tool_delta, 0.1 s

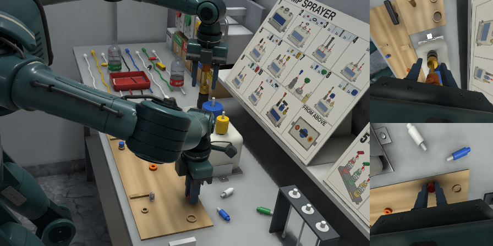R 64 672 794, 0 100 -1, 35 -1 -94, 19. L 90 492 1074, 0 100 1, 99 1 -14, 45. Base. Camera 689, 4 50 86, 100 -7 0

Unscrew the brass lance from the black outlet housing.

R500500500500500500492 L500500500 B500500500
